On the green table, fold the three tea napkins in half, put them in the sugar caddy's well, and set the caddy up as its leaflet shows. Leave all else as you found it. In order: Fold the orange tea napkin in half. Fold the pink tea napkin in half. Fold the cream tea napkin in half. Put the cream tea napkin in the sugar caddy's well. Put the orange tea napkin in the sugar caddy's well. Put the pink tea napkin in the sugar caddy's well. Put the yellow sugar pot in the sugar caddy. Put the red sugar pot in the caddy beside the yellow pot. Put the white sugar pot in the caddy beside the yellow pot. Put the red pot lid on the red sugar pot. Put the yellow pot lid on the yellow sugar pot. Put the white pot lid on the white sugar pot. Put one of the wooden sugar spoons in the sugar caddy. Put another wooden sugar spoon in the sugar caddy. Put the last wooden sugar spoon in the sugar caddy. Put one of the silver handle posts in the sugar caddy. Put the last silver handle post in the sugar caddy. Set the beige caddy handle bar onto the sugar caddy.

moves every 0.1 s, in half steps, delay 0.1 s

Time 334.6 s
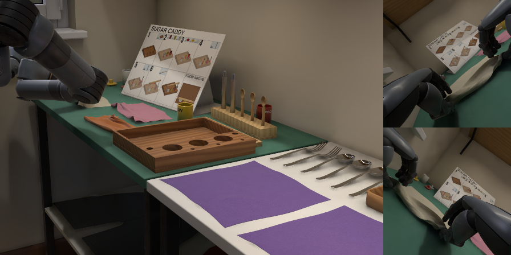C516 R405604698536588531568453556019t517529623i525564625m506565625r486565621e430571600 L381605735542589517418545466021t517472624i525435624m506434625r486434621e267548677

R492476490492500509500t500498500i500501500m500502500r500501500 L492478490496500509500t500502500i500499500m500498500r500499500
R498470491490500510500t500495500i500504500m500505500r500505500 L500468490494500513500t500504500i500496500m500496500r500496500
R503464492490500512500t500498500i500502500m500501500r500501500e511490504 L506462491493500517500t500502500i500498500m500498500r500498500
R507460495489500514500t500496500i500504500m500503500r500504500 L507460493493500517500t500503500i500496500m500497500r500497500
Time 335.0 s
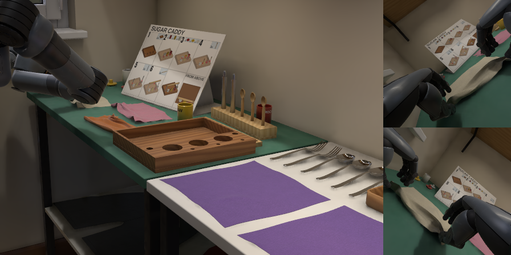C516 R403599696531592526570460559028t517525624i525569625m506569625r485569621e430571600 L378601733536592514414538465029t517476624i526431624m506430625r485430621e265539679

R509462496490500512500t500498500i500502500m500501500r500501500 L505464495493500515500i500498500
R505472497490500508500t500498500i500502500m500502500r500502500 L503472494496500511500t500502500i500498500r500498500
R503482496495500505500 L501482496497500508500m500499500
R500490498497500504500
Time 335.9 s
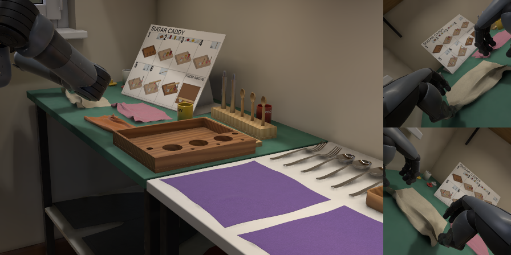C516 R404590694521596518574473562035t516521624i526573625m506573625r485573621e432570601 L379593731524597509411526463036t516479624i526427624m506427625r485427621e268526683

R503510505497502504500t500498500i500502500m500501500r500502500 L503508505499502506500t500502500i500499500m500499500r500499500
R507518505493502507500r500501500 L509516508496500509500
R509524508492500509500t500498500i500502500m500502500r500502500 L508526510496500513500t500502500i500498500m500498500r500498500
R508528510492500511500m500502500 L510528510496500513500i500498500m500498500r500498500
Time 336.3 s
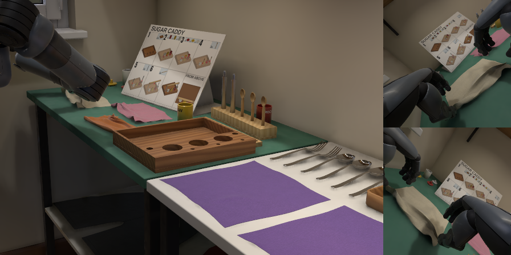C516 R404593695518597515575477562038t516520624i526574625m506574625r485575621e432570601 L380595732520598508409521464038t516480624i526426624m506426625r485426621e270527684

R508532510490500512500t501498500i500501500 L508530510495500515500t500502500
R507532507490500510500 L507530507496500513500
R505532505492500509500 L506532503496500509500
R504530503495500505500e501502496 L504532501497500508500e517512509
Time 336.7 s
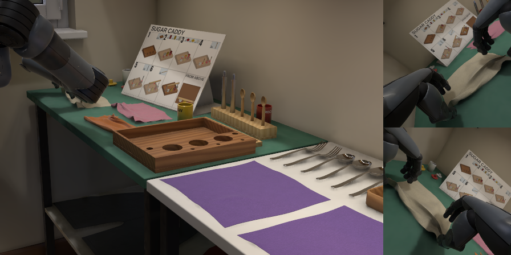C516 R406599696510599508576487563041t517518624i526575625m506576625r485576621e430571601 L381601734509599504407510463042t516482624i526424624m506424625r485424621e276532687

R502528500497500506500e503500496 L502528502499500506500
R502522500 L502520500499500504500
R500514500 L500514500
L500506500500500502500
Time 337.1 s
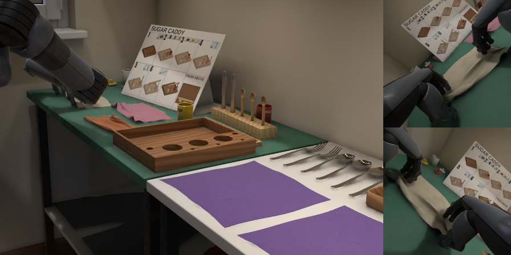C516 R406605697506600505577492563042t517517624i526576625m506576625r485576621e430572600 L382607734505600502407505463042t516483624i526424624m506424625r485424621e279534689

R500500500
hold
hold
hold
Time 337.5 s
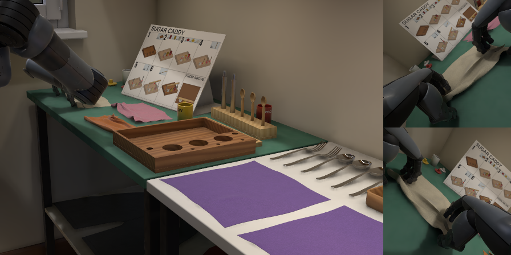C516 R406606697506600505577492564042t517517624i526576625m506576625r485576621e430572600 L382608734504600502407504463042t516483624i526424624m506424625r485424621e279535689

hold
Rt500503500i500496500m500497500r500497500 Lt501496500i500502500m500503500r500503500
Rt500505500i499494500m500495500r500495500 Lt501494500i500504500m500505500r500505500
Rt500505500i499494500m500495500 Li500504500m500505500r500505500
Rt500504500i499494500m500495500r500495500 Lt500495500i500504500m500505500r500505500
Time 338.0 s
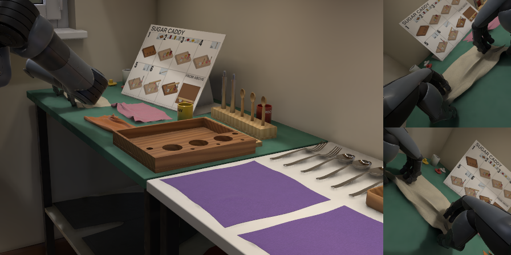C516 R406606697506600505577492564036t517520624i526572625m506573625r485573621e430572600 L382608734504600502407504463037t517480624i526426624m506427625r485427621e279535689

Rt500504500i499494500m500495500r500495500 Lt500496500i500504500m500505500r500505500
Rt500504500i499494500m500495500r500495500 Lt500496500i500504500m500505500r500505500
Rt500504500i499493500m500495500r500495500 Lt500495500i500504500m500506500r500505500
Rt499504500i499493500m500494500r500495500 Li500504500m500506500r500505500
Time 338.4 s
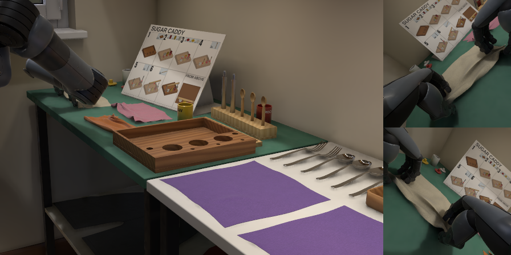C516 R406606697506600505577492564025t517525624i525565625m506567625r486567621e430572600 L382608734504600502407504463026t517474624i526431624m506433625r486433621e279535689

Rt499504500i499493500m500494500r500495500 Lt500495500i500504500m500506500r500506500
Rt500504500i499493499m500494500r500495500 Lt500495500i500504500m500506500r500506500
Rt500505500i499493499m500494500r500495500 Lt500495500i500504500m500506500r501506500
Rt500505500i499493500m500494500r500495500 Lt500495500i500504500m500506500r501506500
